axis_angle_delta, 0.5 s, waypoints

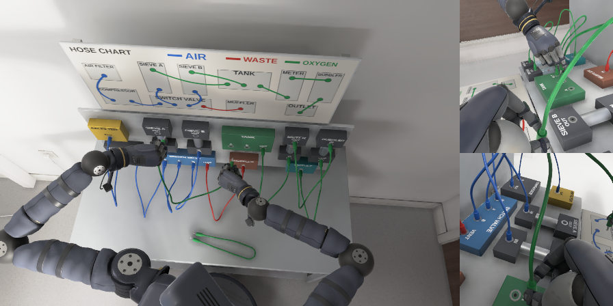R 529 151 313, 84 32 -44, -35 94 3, 0, tips 16 36 124, 16 58 125, 6 45 63, -10 42 56, -22 42 51. L 439 360 456, 84 10 -54, -12 99 0, 1, tips 16 -34 124, 16 -57 125, 6 -45 62, -11 -43 56, -22 -42 51. Base. Camera 116 -62 1442, 37 20 -91, 46 -89 -1

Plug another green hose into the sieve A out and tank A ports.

right position: 0.8 0.8 1.9; rotation: 0.22 -0.97 0.07 9.9; gripper: 0.0; thumb: 0.5 2.8 -1.3; index: 0.5 -2.9 -1.5; middle: 0.0 0.0 0.0; ring: 0.0 0.0 0.0; little: 0.1 -0.1 0.1
left position: -0.7 5.7 -5.9; rotation: -0.10 0.78 0.61 7.4; gripper: 0.0; thumb: 0.4 -2.9 -1.3; index: 0.5 2.9 -1.6; middle: 0.0 0.0 0.0; ring: 0.0 0.0 0.0; little: 0.0 0.0 0.0
base: 0.0 0.0 0.0
